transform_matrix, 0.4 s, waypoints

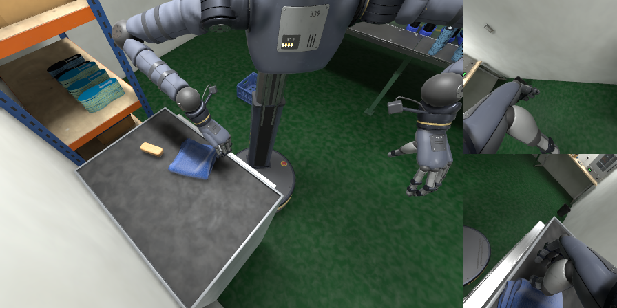R 262 -252 77, -4 -6 -100, 59 81 -7, 24, tips 15 27 125, 21 66 126, 4 66 125, -12 67 121, -28 68 109. L 470 249 202, 0 0 -100, -100 0 0, 96, tips 15 12 123, 21 -106 124, 4 -106 125, -13 -107 122, -28 -104 102. Camera 714 -218 727, -54 1 -84, 5 100 -3
right matrix: -0.808 0.588 -0.040 0.262 0.589 0.806 -0.058 -0.252 -0.002 -0.070 -0.998 0.077; gripper: 0.024; thumb: 0.015 0.027 0.125; index: 0.021 0.066 0.126; middle: 0.004 0.066 0.125; ring: -0.012 0.067 0.121; little: -0.028 0.068 0.109
left matrix: 0.001 -1.000 -0.001 0.470 -1.000 -0.001 -0.001 0.249 0.001 0.001 -1.000 0.202; gripper: 0.096; thumb: 0.015 0.012 0.123; index: 0.021 -0.106 0.124; middle: 0.004 -0.106 0.125; ring: -0.013 -0.107 0.122; little: -0.028 -0.104 0.102

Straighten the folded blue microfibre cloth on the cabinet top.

right matrix: -0.806 0.591 -0.041 0.261 0.592 0.804 -0.056 -0.256 0.000 -0.069 -0.998 0.086; gripper: 0.025; thumb: 0.015 0.026 0.125; index: 0.021 0.068 0.126; middle: 0.004 0.068 0.125; ring: -0.012 0.068 0.121; little: -0.028 0.071 0.109
left matrix: 0.001 -1.000 0.000 0.470 -1.000 -0.001 -0.001 0.249 0.001 0.000 -1.000 0.202
